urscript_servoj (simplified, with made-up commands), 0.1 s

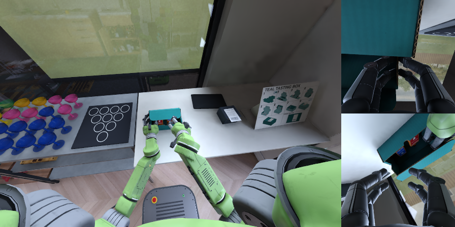R joints -32 -43 46 120 -2 -91 1, 459 -96 933, 82 -4 -58, 36 81 47, 46, tips 19 -31 146, 18 31 147, -18 31 146, -18 -31 146. L joints -29 -18 15 99 -62 -38 -6, 574 72 869, 100 4 -9, -4 100 -4, 0, tips 19 6 146, 18 -8 146, -18 -7 146, -18 6 146. Torso joints 641. Base. Head -7 52. Camera 105 -9 1482, 62 -7 -78, -12 -99 0
right: servoj([-0.5661, -0.7482, 0.8077, 2.0971, -0.0352, -1.5841, 0.0211])
right: rq_move(161)
right: set_thumb([0.019, -0.031, 0.146])
right: set_index([0.018, 0.031, 0.147])
right: set_middle([-0.018, 0.031, 0.146])
right: set_ring([-0.018, -0.031, 0.146])
left: servoj([-0.5043, -0.3215, 0.2545, 1.7355, -1.0766, -0.6646, -0.1110])
left: rq_move(255)
left: set_thumb([0.019, 0.006, 0.146])
left: set_index([0.018, -0.008, 0.146])
left: set_middle([-0.018, -0.007, 0.146])
left: set_ring([-0.018, 0.006, 0.146])
set_torso([0.641])
set_base([0.000, 0.000, 0.0000])
set_head([-0.1189, 0.9020])

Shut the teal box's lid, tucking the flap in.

right: servoj([-0.5436, -0.6312, 1.0402, 1.9160, 0.2463, -1.9684, 0.3447])
right: set_middle([-0.018, 0.030, 0.146])
left: servoj([-0.4997, -0.3225, 0.2609, 1.7284, -1.0463, -0.6670, -0.1358])
left: set_thumb([0.019, -0.011, 0.138])
left: set_index([0.018, 0.014, 0.134])
left: set_middle([-0.018, 0.016, 0.134])
left: set_ring([-0.018, -0.013, 0.137])
set_base([0.000, 0.000, 0.0003])
set_head([-0.1173, 0.9015])
